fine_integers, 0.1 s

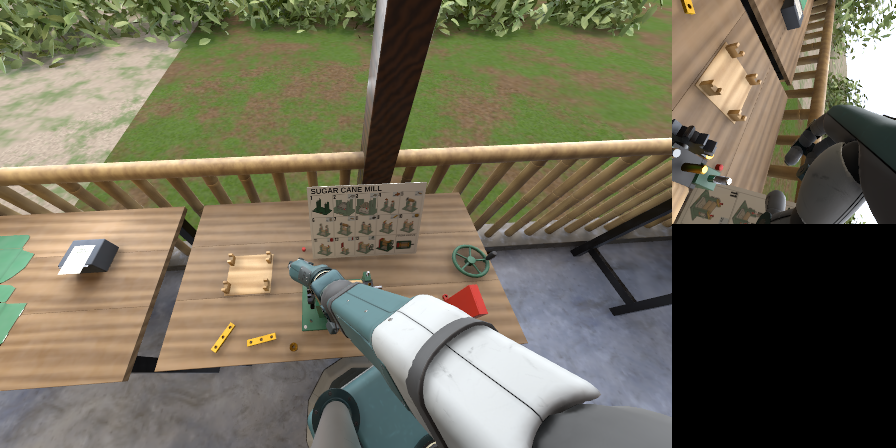R 45 478 1023, 44 38 -82, -66 75 0, 19, tips 17 23 106, 17 69 107, 6 44 74. Base. Head 60 57. Camera -25 233 1628, 27 47 -84, 86 -50 0
4498,47766,102303,-8997,23863,2833,1891,1652,2266,10608,1701,6931,10724,632,4383,7377,0,0,0,10449,9994

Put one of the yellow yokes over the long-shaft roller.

4511,47760,102303,-8967,23850,2810,1944,1662,2252,10621,1685,6989,10748,605,4339,7467,-3773,14,-81,10436,9994
